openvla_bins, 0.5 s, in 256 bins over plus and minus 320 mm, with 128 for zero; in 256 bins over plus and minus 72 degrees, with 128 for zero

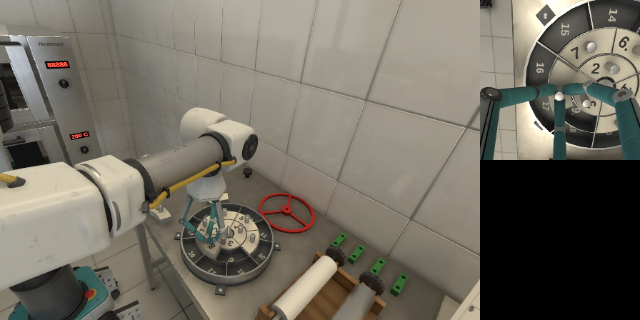R -83 194 584, -6 86 51, 96 -8 26, 9, tips 0 -12 199, 9 5 199, -9 5 199. Base. Camera 543, 7 -86 -51

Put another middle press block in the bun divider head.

128 132 131 128 128 128 0 128 128 128 128 128 128 128 128 128 128 128 128
